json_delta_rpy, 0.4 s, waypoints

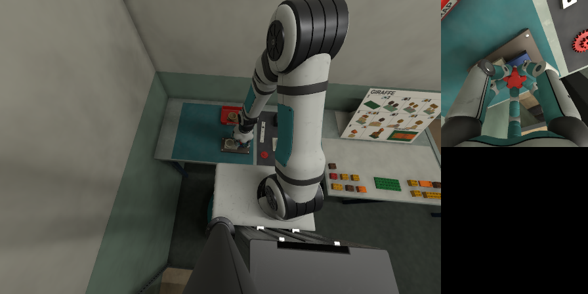R 374 101 859, 0 0 -100, -100 -5 0, 22, tips 0 -19 146, 18 -6 146, 11 16 146, -11 16 146, -18 -6 146. Base. Camera -2 191 1689, 37 2 -93, 7 -100 0

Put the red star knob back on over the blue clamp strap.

{"arm": {"position": {"x": 0.4, "y": -0.7, "z": -2.5}, "rotation": {"roll": 0.0, "pitch": -0.1, "yaw": 1.7}, "grip": 0.05, "thumb": {"thumb_x": 0.0, "thumb_y": 24.8, "thumb_z": -15.7}, "index": {"index_x": -33.4, "index_y": 10.1, "index_z": -25.8}, "middle": {"middle_x": -18.6, "middle_y": -28.4, "middle_z": -25.0}, "ring": {"ring_x": 19.8, "ring_y": -27.4, "ring_z": -24.5}, "little": {"little_x": 32.0, "little_y": 9.2, "little_z": -24.0}}}
